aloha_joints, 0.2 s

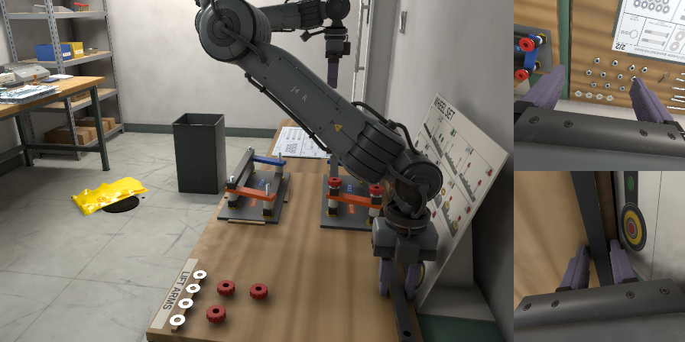R joints 12 14 7 47 -24 -58 100, 425 -395 813, 0 0 -100, 100 1 0, 32. L joints -24 0 2 125 2 -101 -5, 292 262 1049, 0 0 -100, 0 100 0, 94. Torso joints 697. Base. Camera 298 -998 1267, -17 91 -38, 98 19 -1
[-0.415, -0.008, 0.039, 2.184, 0.043, -1.769, -0.081, 1.00, 0.207, 0.246, 0.122, 0.815, -0.413, -1.016, 1.738, 0.34, 0.697, 0.000, 0.000, 0.000]

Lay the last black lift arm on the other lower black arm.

[-0.415, -0.008, 0.039, 2.184, 0.043, -1.770, -0.081, 1.00, 0.213, 0.246, 0.120, 0.805, -0.409, -1.011, 1.736, 0.11, 0.697, 0.000, 0.000, 0.000]
